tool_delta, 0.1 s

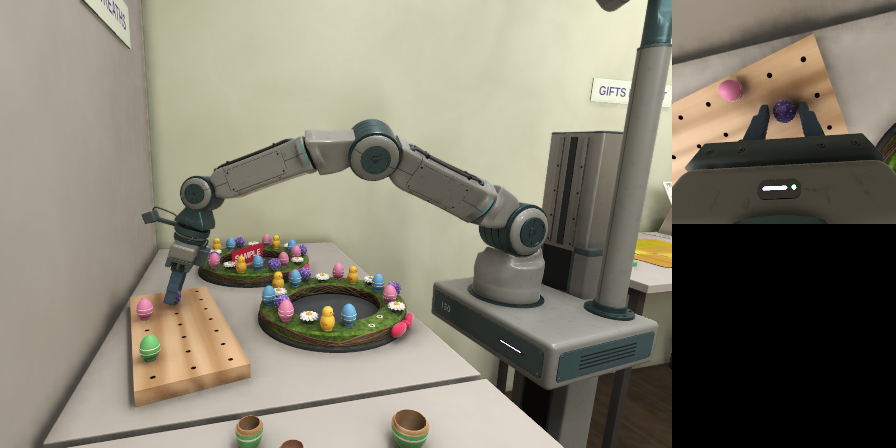R -335 310 769, -30 95 -5, -16 0 99, 43. Base. Camera 358, 1 19 98, 100 -3 0

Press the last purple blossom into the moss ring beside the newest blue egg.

R498501503500500500500 B500500500
